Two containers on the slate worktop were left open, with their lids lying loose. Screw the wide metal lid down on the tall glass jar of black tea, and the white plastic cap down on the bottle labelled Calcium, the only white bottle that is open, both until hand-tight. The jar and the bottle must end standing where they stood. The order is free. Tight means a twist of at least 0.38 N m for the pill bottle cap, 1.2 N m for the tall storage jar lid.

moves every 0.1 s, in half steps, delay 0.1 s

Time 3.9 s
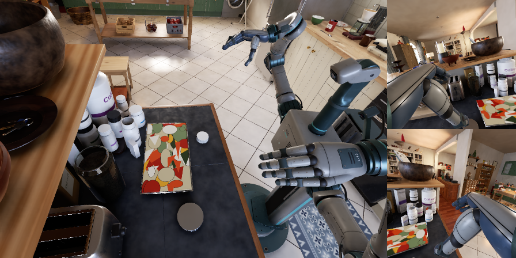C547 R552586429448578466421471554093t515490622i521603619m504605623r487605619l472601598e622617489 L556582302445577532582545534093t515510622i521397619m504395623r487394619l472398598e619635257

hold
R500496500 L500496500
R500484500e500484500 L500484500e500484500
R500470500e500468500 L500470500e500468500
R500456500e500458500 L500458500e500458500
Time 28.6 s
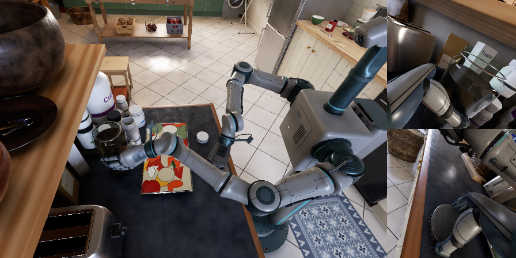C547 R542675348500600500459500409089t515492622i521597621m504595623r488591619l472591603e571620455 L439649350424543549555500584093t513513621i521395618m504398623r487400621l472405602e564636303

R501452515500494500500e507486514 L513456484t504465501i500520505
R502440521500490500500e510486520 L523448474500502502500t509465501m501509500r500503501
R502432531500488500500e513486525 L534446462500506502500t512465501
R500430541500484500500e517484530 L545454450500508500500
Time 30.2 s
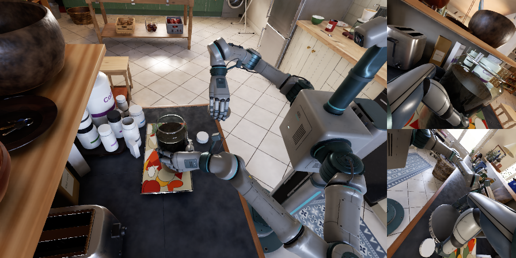C547 R538622392500600500517500401089t515492622i521597621m504595623r488591619l472591603e583610473 L498635350463540584591500540093t515512622i521394618m502398622r487399621l472405602e601630260

R497448556500480500500 L597498537504532501500
R497458546500484500500 L597496537504530501500
R498470532502488498500 L589500534504528501500i499518504r500503501
R500480520502490498500 L583508533504528501500
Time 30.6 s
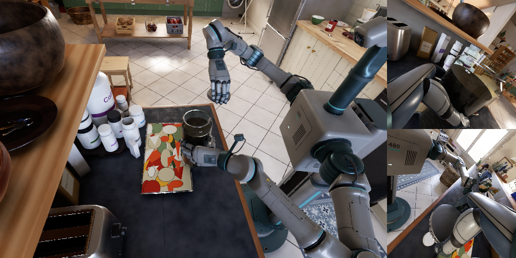C547 R537613402500600499530499404089t515492622i521597621m504595623r488591619l472591603e584605472 L519636358482539590598501520093t515512622i520394618m502398622r487399621l472405602e610628256

R500490502502492500500t501537500r500496501 L570518526502524500500
R499496484502492500500 L559528524502518498500
R499500465502488498500 L542534516502512498500
R497500451500484500500 L527536509502508500500
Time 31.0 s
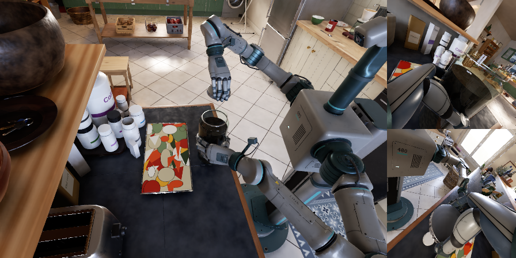C547 R537611399500600500537500407089t515492622i521597621m504595623r487591620l472591603e582603468 L532642364494539592600500506093t515512622i520394618m502398622r486399621l472405602e616628255

R496500436500478500500e468498445 L515534505
R497498424500472500500e463496428 L511528504t505465501
R497500422500472500500 L506520501502502498500
R498500426500474502500 L504516501
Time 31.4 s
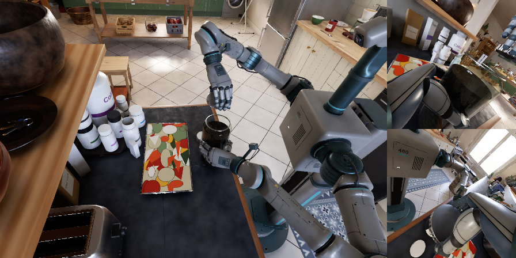C547 R536611384501600500554500416089t515492622i521597621m504595623r487591620l472591603e575602454 L534648364496538593600501504093t517512622i521394618m503398622r487400621l472405602e616628255

R497504434500478502500 L504516503t502464500i499517504
R494506446500484500500 L501516504
R494510458500490500500
R496512467 Lt499465500i498518505
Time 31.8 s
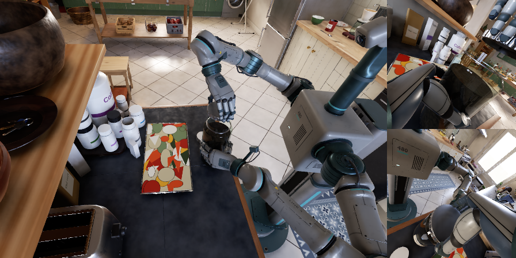C547 R536612371500600500564500423089t515492622i521597621m504595623r487591620l472591603e572600441 L534649363495537593600502504093t519512622i522393618m504398622r487399621l472405602e617629255

R497512475
R497510483e493510484 Lt497465500m501510501r500504501
R496508489
R495506493
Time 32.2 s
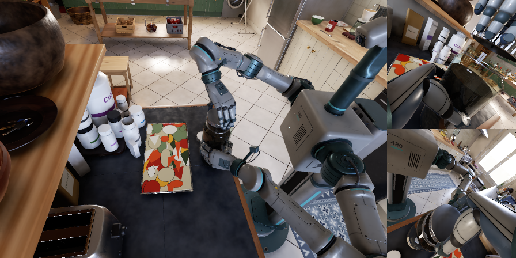C547 R536615366500600500564500423089t515492622i521597621m504595623r487591620l472591603e571602437 L534649363495537593600502504093t518511622i522393618m505398622r487399621l472405602e617629255

Lt496465500r501504501
hold
hold
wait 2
R495500505
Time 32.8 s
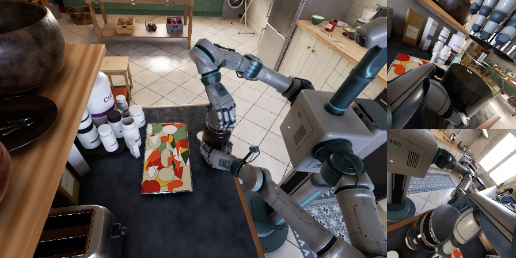C547 R535615366500600500564500423089t515492622i521597621m504595623r487591620l472591603e571602437 L534649363496537593600502504093t517511622i522393618m505398622r488399621l472405602e617629255

Lt495465500i498517505
hold
hold
R499502504
R503504507
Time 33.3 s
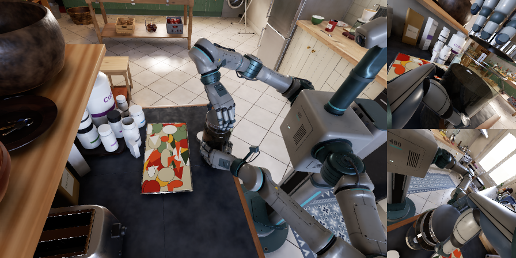C547 R535615366500600500564500423089t515492622i521597621m504595623r487591620l472591603e571602437 L534649364496537593600502504093t517511622i522393618m505398622r488399621l472405602e617629255

R504506511
R504506511
R504506509
R503508507
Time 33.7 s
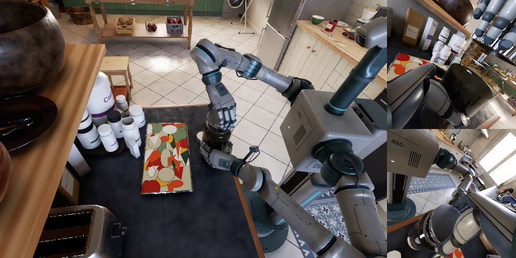C547 R536616368500600500564500423089t515492622i521597621m504595623r487591620l472591603e571603440 L534649364496537593600502504093t517511622i522393618m505397622r488399621l472405602e617629255

R499512504 Lt495464500r501505501
R498512502t500536500i499482503m501486500r501497500
R496510501
R495510503
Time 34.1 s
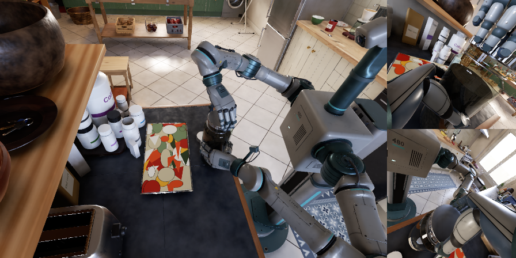C547 R537618368500600500564500423089t515492622i521597621m504595623r487590620l472591603e571604441 L534649364496537593600502504093t517511622i522393618m505397622r488399621l472405602e617629255

R497512504
R497512504
R497512504
R498512502 Li498516504m500510501r501506501
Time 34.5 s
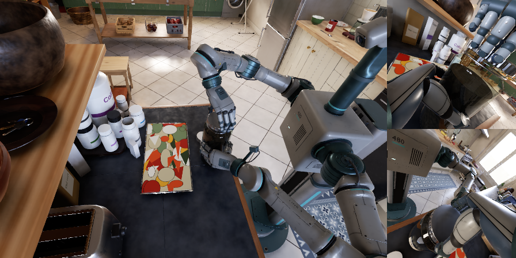C547 R537620368500600500564500423089t515492622i521597621m504595623r488590620l472591603e571605442 L534649364496537593600501504093t516511622i522393618m505397622r488399621l472405602e617629255

R498510502
R497500504500500500500 L498498502500500500500
hold
hold
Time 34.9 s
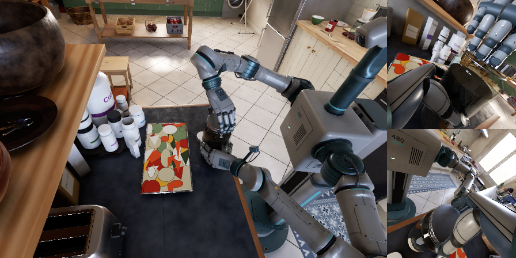C547 R537620368500600499564499423089t515492622i521597621m504595623r488590620l472591603e571605443 L534649364496537593600501504093t515511622i521393618m504397622r488399620l472405602e617629255

Lt499464500r501507502
hold
hold
R498504502502544500500
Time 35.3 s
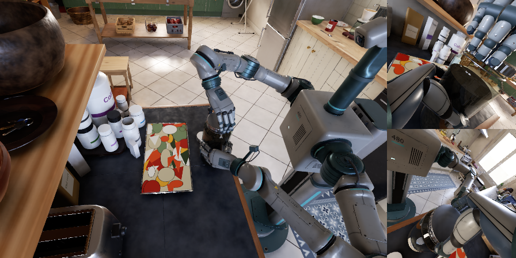C547 R537620368500600499564499423089t515492622i521597621m504595623r488590620l472591603e571605443 L534649364496537593600501504093t515511622i521393618m504397622r488399621l472405602e617629255

R496506499502588500500
R495506503500604502500t503536500i499484502r500496500e533492590
R496506501500608502500
R496506501500608502500e547462562
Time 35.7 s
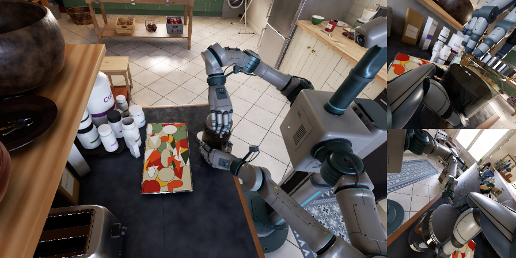C547 R536621368501600500508500400089t514492622i521597621m504595623r488590620l472591603e577602459 L534649364496537593600501504093t515511622i521393618m504397622r488399621l472405602e617628255

R496504501500608502500 Lt500464500i500515504r500507502
R495504503498606502500e549432518
R497504504498608502500 L500500500
R497504504500608500500e547412467
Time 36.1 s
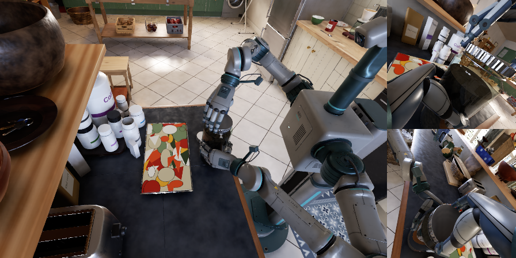C547 R535621368500600500434500425089t515492622i521597621m504595623r487590620l472591603e588588464 L534649364496537593600501504093t515511622i521393618m504397622r488399621l472405602e617629255

R498504502500608500500
R498504502500608500500e547412416
R500504502500608500500 Lt501464500m500510501
R500504502500610500500e547432377
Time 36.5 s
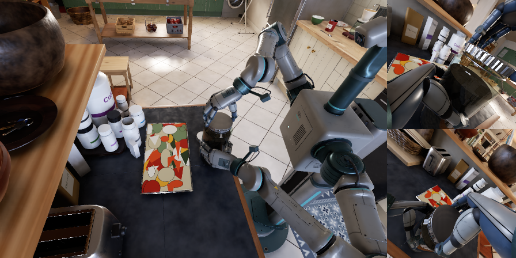C547 R535621368501600499400501494089t515492622i521597621m504595623r487590620l472591603e599569447 L534649364496537593600501504093t515511622i521393618m504397622r488399621l472405602e617629255

R500504502502608500500
R500506502502608500500e536474360
R502504502500600500500
R500504500500564500500
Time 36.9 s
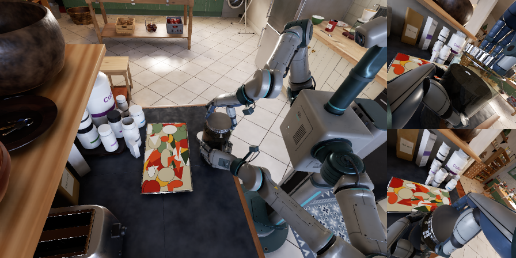C547 R535621369500600499426500567089t514491622i521596621m504595623r487590620l472591603e607563420 L534649364496537593600501503093t515511622i521392617m504397622r488399621l472405602e617629255

Rt504536500
R500504500500504498500
hold
hold
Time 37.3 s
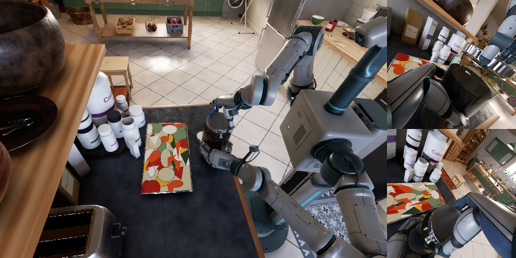C547 R535621369500600500440500580089t515491622i521596621m504595623r487590620l472591603e607563415 L534649364496537593600501504093t515511622i521392617m504397622r488399621l472405602e617629255

R498500500500500500500
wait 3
Lt502464500i499514504r500508502
hold
hold
R500500500
Rt503534500i499486502m500488499r501498501l501499501
R500502500t501516502i499493501m500494500r500499500l501500500 L498502500
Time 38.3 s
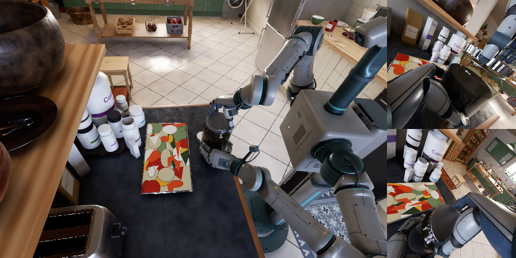C547 R535621369500600500440500580089t516492622i521596621m504595623r487590620l472591604e607563416 L534649364496537593600502504093t516511622i521392617m504397622r487399621l472405602e617629255

R500504500500502500500t499500500i500501500m500501500r500500499l500501500 L498504500
Rt500497499i500502499m500502500r500502500l499503499 L498508500
R498504500t500496498i500503499m500504500r500504500 L498510500
R496504497500474498500t500494497i500507497m500511499r500514500l500507496 L498510500t499464500r500509502
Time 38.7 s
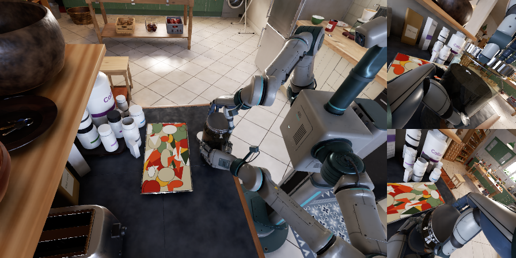C547 R535622369500600500441500580093t515489621i521600620m504598623r487592620l472593603e607563415 L534649364496537593600503503093t517511622i522392617m504397622r488399621l472405602e617629255

R496502497500432498500i500508497r500515499l500507496e486496583
R498500500500406500500t500501501i500505498m500506499l500506497
R498500500500398502500i500501499l500505497e466524634
R498500498500400500500i500499500
